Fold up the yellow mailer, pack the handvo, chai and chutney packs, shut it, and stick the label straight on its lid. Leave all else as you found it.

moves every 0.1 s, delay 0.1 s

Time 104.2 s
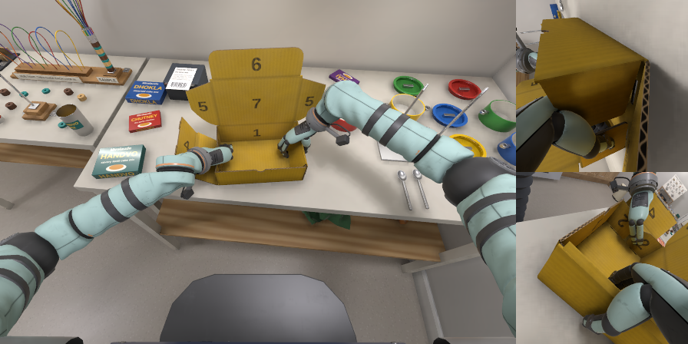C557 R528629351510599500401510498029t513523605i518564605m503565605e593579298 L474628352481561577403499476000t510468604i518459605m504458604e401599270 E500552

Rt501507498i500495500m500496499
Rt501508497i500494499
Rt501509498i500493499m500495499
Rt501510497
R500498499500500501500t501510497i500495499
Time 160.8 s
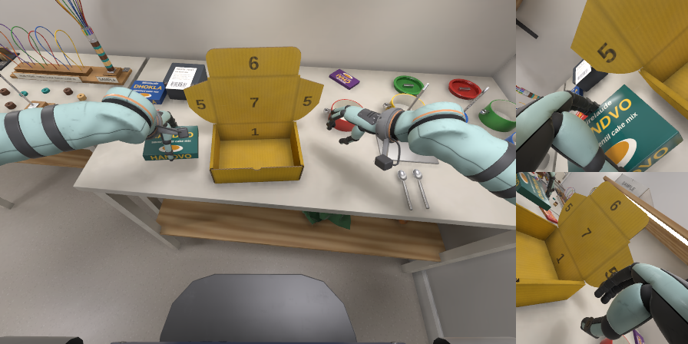C557 R549601345479594527442466574031t513518605i517561605m504561605e626573267 L453607344500600500515500401081t512513601i518408603m503411605e390557290 E500552

L549494498500504500500
L549494498500504500500
L549494499501504499500
L549496500501504499500
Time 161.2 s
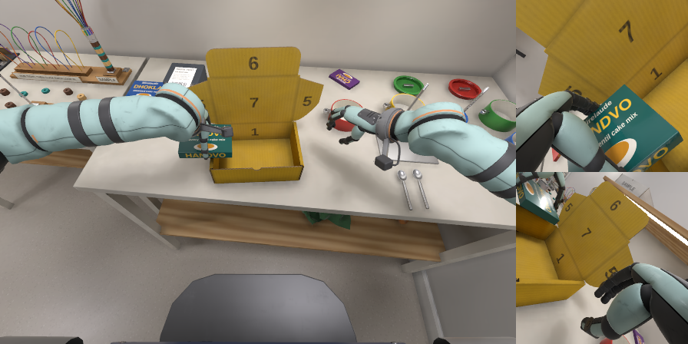C557 R549601345479594527442466574031t513518605i517561605m504561605e626573267 L474605344500600500510500401081t512513601i518408603m503411605e406559302 E500552

L548499502500504500500
L546506504
L541511506
L525507505t499492502m501507501
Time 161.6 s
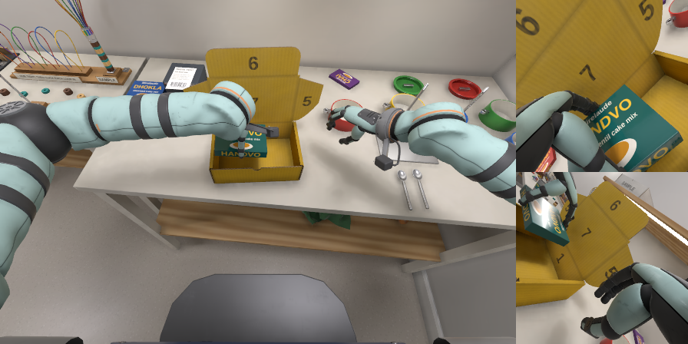C557 R549601345479594527442466574031t513518605i517561605m504561605e626573267 L495607346499600499506499400081t512513601i518408603m503411605e425562309 E500552

hold
hold
hold
hold
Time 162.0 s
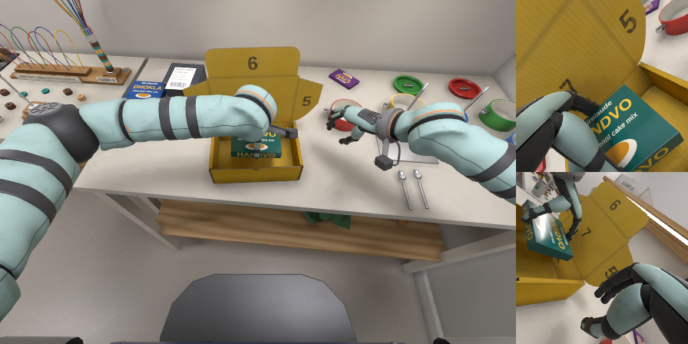C557 R549601345479594527442466574031t513518605i517561605m504561605e626573267 L500609347500600500506500400081t512514601i518408603m504412606e427563309 E500552

hold
L499499499
L498499499
hold
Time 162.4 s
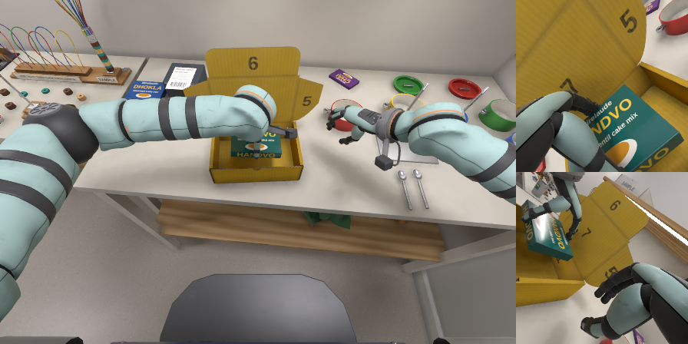C557 R549601345479594527442466574031t513518605i517561605m504561605e626573267 L499609347500600500506500400081t512514601i518409603m504412606e426563309 E500552

hold
hold
hold
L500517504
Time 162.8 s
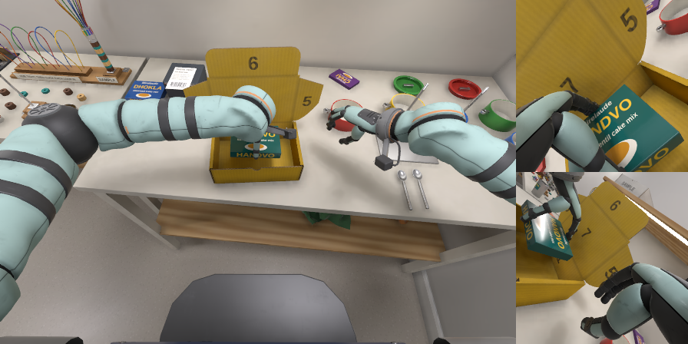C557 R549601345479594527442466574031t513518605i517561605m504561605e626573267 L499609347500600500506500400081t512514601i518409603m504412606e426563309 E500552

L500537508
L500544505
L499542501e505520493
L499530499
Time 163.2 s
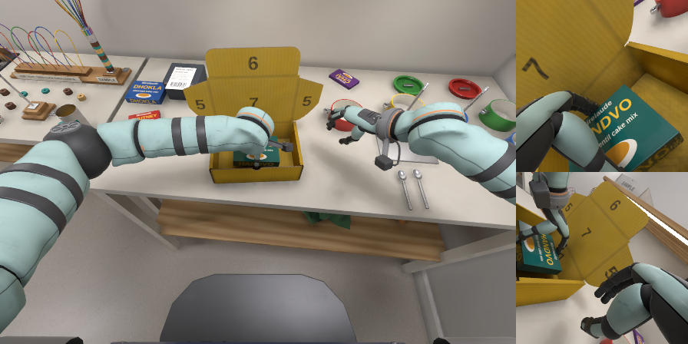C557 R549601345479594527442466574031t513518605i517561605m504561605e626573267 L499627349500600500506500400081t512514601i518409603m504412606e429573306 E500552

L499516498
hold
L499502498
hold
